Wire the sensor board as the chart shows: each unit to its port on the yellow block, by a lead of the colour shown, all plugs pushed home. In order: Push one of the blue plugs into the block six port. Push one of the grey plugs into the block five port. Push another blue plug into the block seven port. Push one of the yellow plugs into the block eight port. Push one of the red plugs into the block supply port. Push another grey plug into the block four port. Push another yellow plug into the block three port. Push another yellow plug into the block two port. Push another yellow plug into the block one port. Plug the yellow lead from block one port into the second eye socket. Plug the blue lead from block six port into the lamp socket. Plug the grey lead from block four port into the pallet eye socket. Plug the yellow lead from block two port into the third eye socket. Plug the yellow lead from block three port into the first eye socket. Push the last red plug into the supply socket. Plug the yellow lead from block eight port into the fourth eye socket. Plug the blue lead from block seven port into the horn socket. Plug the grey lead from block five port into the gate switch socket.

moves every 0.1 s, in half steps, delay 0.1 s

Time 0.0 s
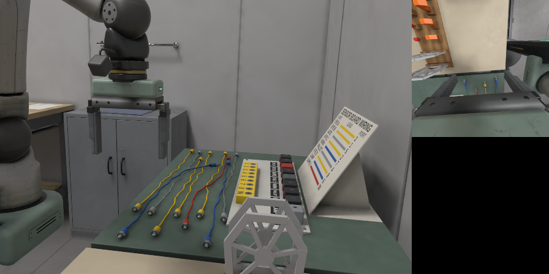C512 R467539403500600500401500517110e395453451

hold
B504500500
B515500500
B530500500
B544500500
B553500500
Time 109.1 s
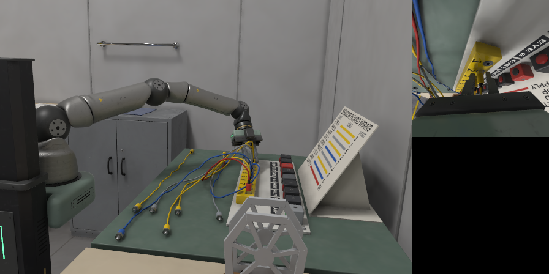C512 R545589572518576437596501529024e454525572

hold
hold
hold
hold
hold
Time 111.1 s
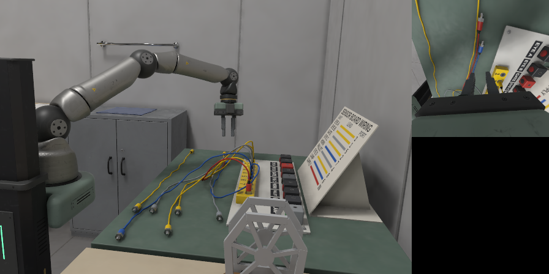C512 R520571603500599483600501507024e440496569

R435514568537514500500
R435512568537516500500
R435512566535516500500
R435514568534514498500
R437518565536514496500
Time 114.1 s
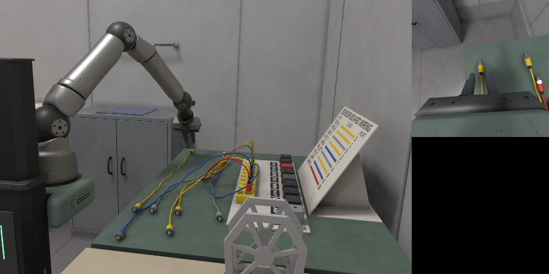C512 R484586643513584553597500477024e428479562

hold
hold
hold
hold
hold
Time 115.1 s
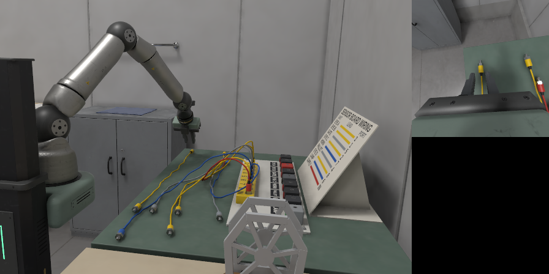C512 R484587644513582555597500477024e432480560

R506522517521500495500
R500532510518498496500e619548418
R501524506514500497500e626568404
R503508514518500496500e614582405
R510500518520500496500e593586420
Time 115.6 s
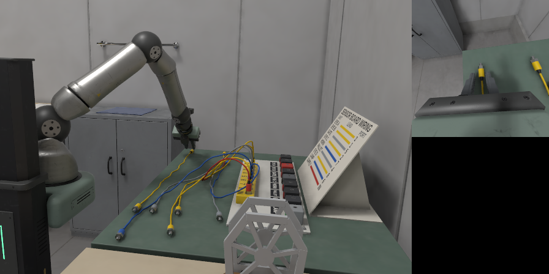C512 R485594647516572567597500477024e460494539

R506508517516500498500e568580446
R505518511510500500500
R502520508506500499500
R499516506
R499510504
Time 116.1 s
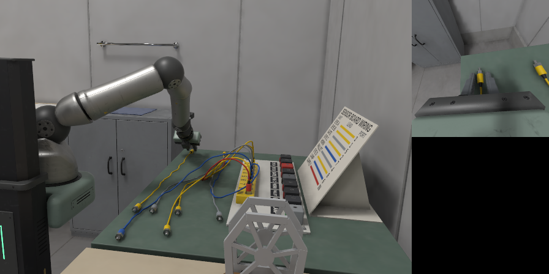C512 R486597650518564574597500476024e471509531

hold
hold
R500500498500500500476
hold
R500500500
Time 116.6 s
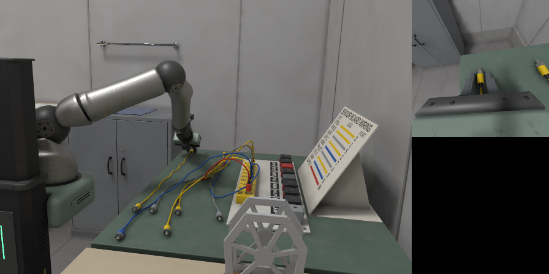C512 R486598650518564575597500477014e472510531

hold
hold
hold
R500490500498500500500
R500480498494500501500
R499472496488500503500
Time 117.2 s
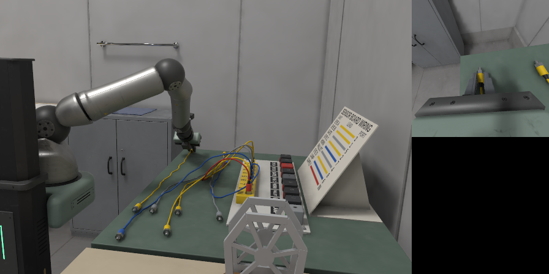C512 R486596650517566573597500477014e469505533

R501468496486500503500
R503464495486500503500
R507462492484500503500
R507458492484500503500
R507458492484500503500e410464557
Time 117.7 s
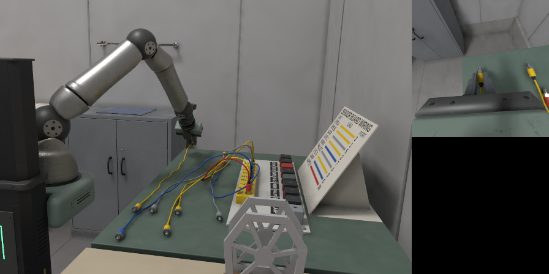C512 R487585648514576563597501477014e441483554

R508464488480500504500e433478540
R509456484473500506500
R512444479466500505500
R513440475462500506500
R514444470463500508500
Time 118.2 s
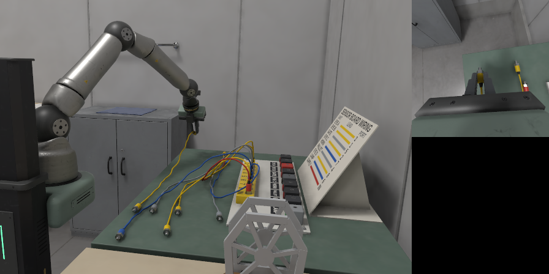C512 R490572644510590543597500477014e424479565

R519454465463498508500
R523468458465494508500
R527482447464488506500
R529492438464484506500
R531498438466484505500
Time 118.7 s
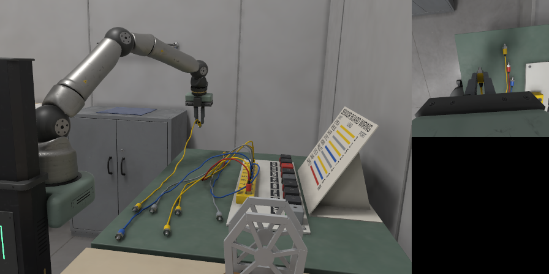C512 R497563629501600508599500486014e426485569

R533502435466484505500
R532500433466484503500
R534500433467484501500
R532500433467484499500
R532500433467484499500
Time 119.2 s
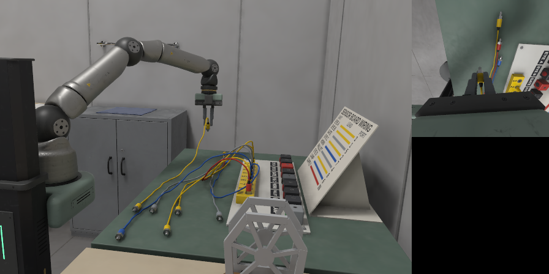C512 R506563611501597476600499502014e432492572

R532498433467484499500
R534500433467484497500
R532498433466484495500
R532500433466484495500
R538502438468482495500
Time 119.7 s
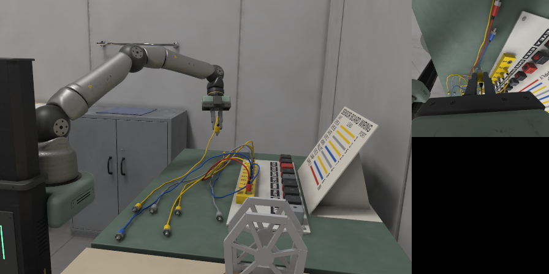C512 R516563592510585448598499518014e434497574

R545506445474482494500
R558512456480480494500
R573520467487478497500
R582532482493478497500
R586540489498480498500
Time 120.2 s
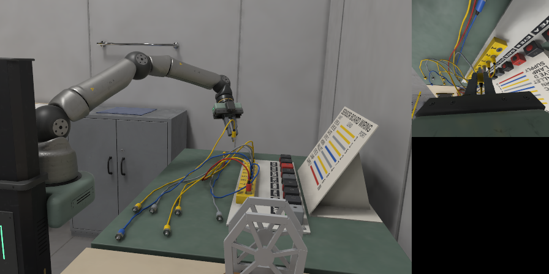C512 R534568583524576440593500537014e441506575

R574550494500484498500
R560556495500488500500
R540550497502492500500
R522542497
R508528500
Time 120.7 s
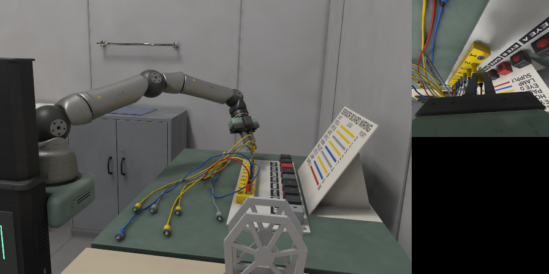C512 R546581582529577442590499544014e451519573

R504516501
hold
hold
hold
hold
hold
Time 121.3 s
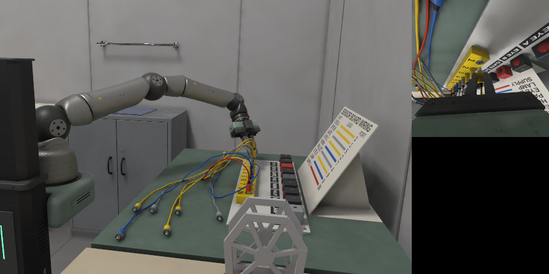C512 R547583582529577443590499544014e452521573

R500508500
R500516500498500498500
R500520500
R500520500
R498524498500498502500
R496528499
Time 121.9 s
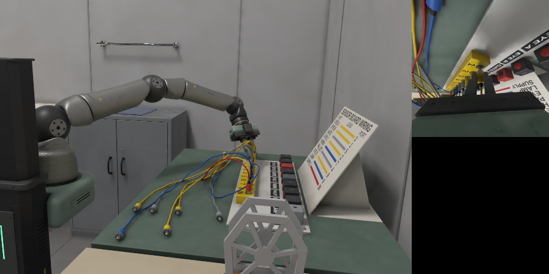C512 R547587582529576442590499544014e452523573

R493530497499500504500
R491530496500502508500
R491526496
R491520496501502506500
R497508497502502502500
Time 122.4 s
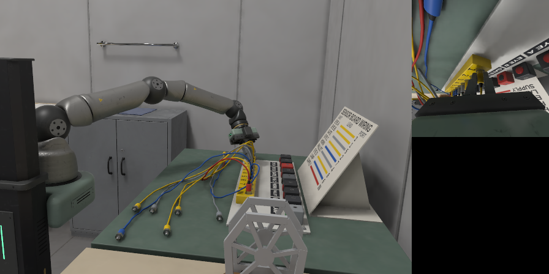C512 R547589582530575441589500545014e452524574

R502498500504502499500
R502494500
hold
hold
R502494500
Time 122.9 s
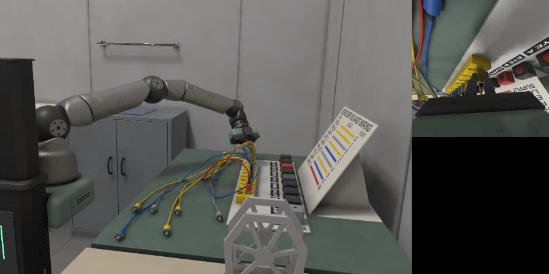C512 R547589582529577443590499544014e452523573

hold
hold
hold
hold
hold
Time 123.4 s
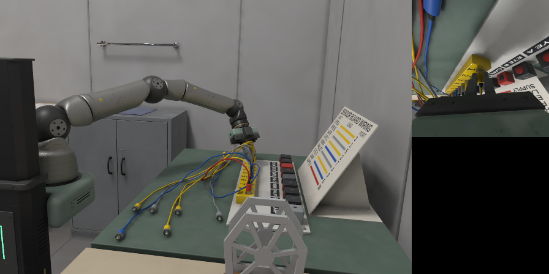C512 R547589582529577443590499544014e452523573

R500498500
R498500500498500500510
R498502500
R498504500500500500500
hold
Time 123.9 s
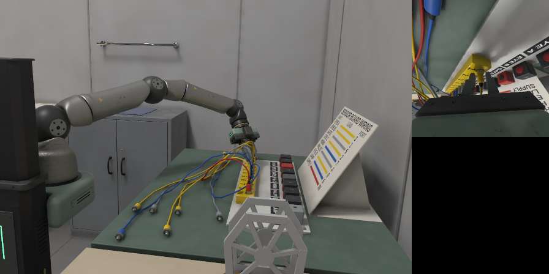C512 R547589582529576442590499544024e452524573

hold
hold
R497490507
R493478514502498502500
R490460521505494503500
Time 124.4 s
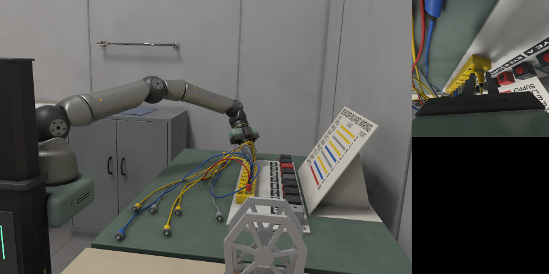C512 R546587583529577443590499544024e451522574

R488446521507488505500
R490434519510480506500
R491424514512474508500
R495422507512470510500
R496424501512468510500
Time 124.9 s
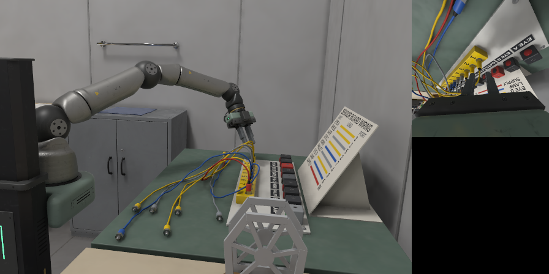C512 R543568587534584457579500562024e445504570

R495430495513468511500
R490436490513466511500
R479452480511466514500
R466466469511466514500
R457482456509466514500e472426430
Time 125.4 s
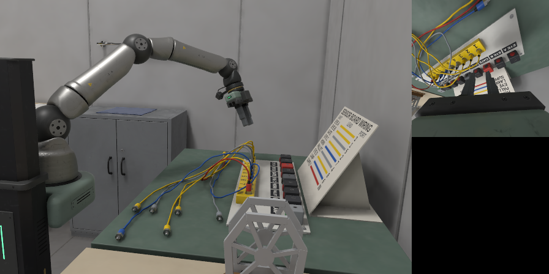C512 R539553583534591478555499584024e438483557

R449494448507466515500
R447500444508466517500
R445500445506466517500
R445500445504466518500
R445502445504466518500
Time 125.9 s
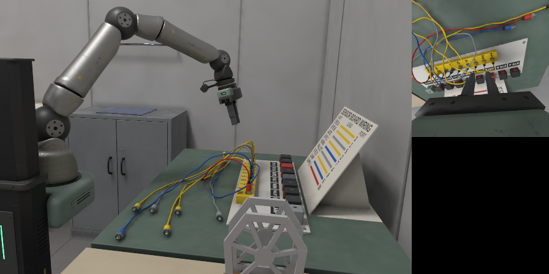C512 R525553569526596493527499596024e430467538

R445504445504468518500
R447508444502468518500
R447514444500466518500
R447518446500466518500
R449520446498466519500
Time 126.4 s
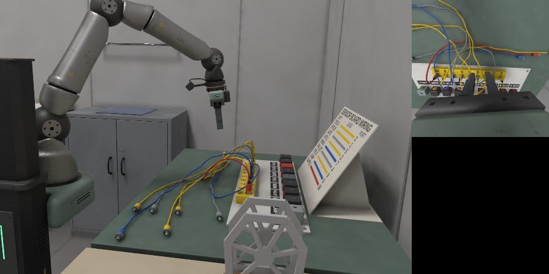C512 R510555554511599501495499600024e425460525

R449522448496466517500
R447524446496466517500
R447522446496466517500
R449522448493466516500
R449522448491466516500
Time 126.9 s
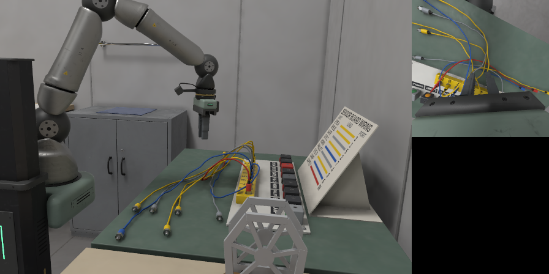C512 R495562538494600498460500592024e422458520

R449524446491466516500
R449524446491466514500
R447522448491466514500
R449522448489466515500
R451522447487466513500
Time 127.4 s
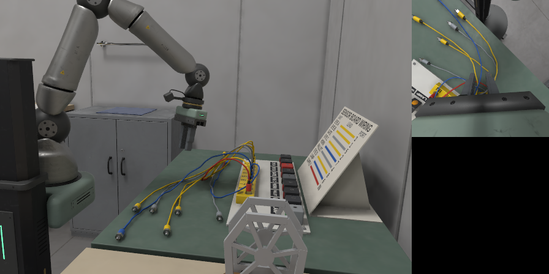C512 R480568523482597485432499573024e420457517

R449522448486466511500
R447522448486466511500
R449524448486466509500
R452526449485466507500
R454528449485466507500
